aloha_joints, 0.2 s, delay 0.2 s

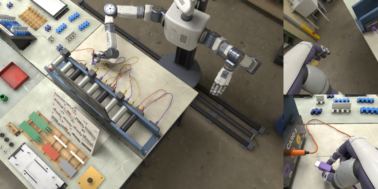R joints 103 63 -116 103 -133 98 -10, 562 -497 47, 54 -26 -80, -43 -90 0, 5, tips 16 31 124, 16 58 125, 7 45 63, -10 42 56, -22 41 51. L joints 129 66 -72 91 91 -110 26, 451 399 417, 0 0 -100, -100 0 0, 96, tips 15 12 123, 21 -106 124, 4 -106 125, -13 -107 122, -28 -104 102. Torso joints 573. Base. Camera 1215 407 1880, -31 -22 -93, -52 85 -3
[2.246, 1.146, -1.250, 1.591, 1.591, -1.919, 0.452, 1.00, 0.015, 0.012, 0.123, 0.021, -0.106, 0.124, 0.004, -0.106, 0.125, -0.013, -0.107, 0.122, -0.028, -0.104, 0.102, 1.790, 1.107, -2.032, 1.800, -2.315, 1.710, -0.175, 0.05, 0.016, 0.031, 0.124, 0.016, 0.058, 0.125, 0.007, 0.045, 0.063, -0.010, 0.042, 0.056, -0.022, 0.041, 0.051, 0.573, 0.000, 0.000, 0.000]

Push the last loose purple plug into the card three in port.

[2.245, 1.146, -1.250, 1.592, 1.591, -1.918, 0.452, 1.00, 0.015, 0.012, 0.123, 0.021, -0.106, 0.124, 0.004, -0.106, 0.125, -0.013, -0.107, 0.122, -0.028, -0.104, 0.102, 1.840, 1.172, -2.071, 1.825, -2.412, 1.497, -0.382, 0.00, 0.017, 0.039, 0.121, 0.017, 0.051, 0.123, 0.007, 0.045, 0.063, -0.010, 0.044, 0.055, -0.022, 0.042, 0.051, 0.573, 0.000, 0.000, 0.000]
